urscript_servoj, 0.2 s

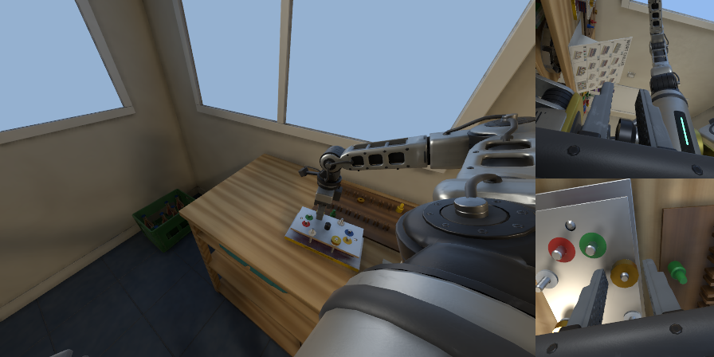R joints 59 95 -84 107 -95 66 169, 304 -483 864, 0 -1 -100, 40 -91 0, 38. L joints 103 52 -147 108 -159 -66 126, 302 102 1001, -32 -95 0, -1 0 100, 25. Torso joints 432. Base. Camera 105 -58 1320, 60 -54 -59, -67 -75 0
servoj([1.0383, 1.6625, -1.4622, 1.8681, -1.6596, 1.1599, 2.9541]) # right
rq_move(166) # right
servoj([1.8038, 0.9027, -2.5717, 1.8915, -2.7691, -1.1447, 2.2039]) # left
rq_move(198) # left
set_torso([0.432])
set_base([0.000, 0.000, 0.0000])

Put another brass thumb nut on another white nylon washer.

servoj([1.0535, 1.6816, -1.4352, 1.8811, -1.6426, 1.1990, 2.9179]) # right
rq_move(152) # right
set_base([0.000, 0.000, 0.0003])
